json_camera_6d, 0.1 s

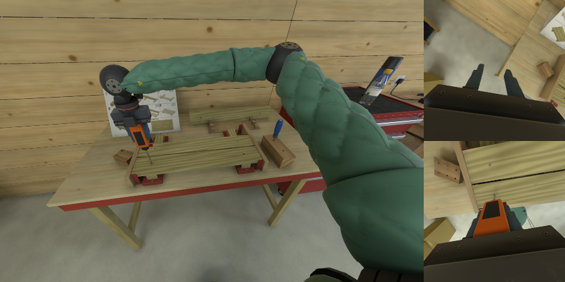R -273 -14 546, 0 76 65, 97 -15 18, 42. L -716 32 349, -26 35 90, 88 -30 37, 46. Base. Head -9 39. Camera 552, 1 -77 -63
{"right": {"position": [-0.273, -0.014, 0.546], "rotation": [-0.232, -0.630, 0.741, 0.973, -0.147, 0.179], "gripper": 0.042}, "left": {"position": [-0.716, 0.032, 0.349], "rotation": [-0.402, -0.887, 0.228, 0.878, -0.303, 0.370], "gripper": 0.046}, "base": [0.000, 0.000, 0.000], "head": [-0.156, 0.681]}

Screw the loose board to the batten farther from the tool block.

{"right": {"position": [-0.273, -0.007, 0.552], "rotation": [-0.219, -0.635, 0.741, 0.976, -0.137, 0.171], "gripper": 0.032}, "left": {"position": [-0.716, 0.032, 0.349], "rotation": [-0.402, -0.887, 0.228, 0.878, -0.303, 0.370], "gripper": 0.046}, "base": [0.000, 0.000, 0.000], "head": [-0.156, 0.681]}
